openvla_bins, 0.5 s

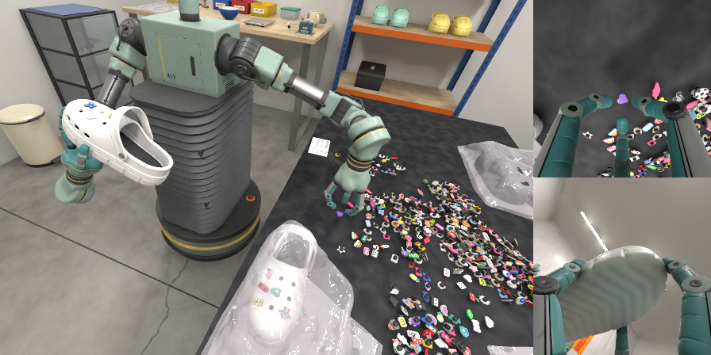R -416 -112 622, 56 -62 -54, -60 14 -79, 117, tips 0 -65 147, 58 33 148, -59 34 148. L 222 82 767, -8 76 64, 51 -53 68, 32, tips 0 24 147, 21 -12 146, -21 -12 147. Camera 583, 7 -76 -64

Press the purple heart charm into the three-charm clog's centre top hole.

128 128 128 128 128 128 183 128 128 128 128 128 128 128 128 128 126 141 140 129 122 124 57 128 128 128 128 128 128 128 128 128
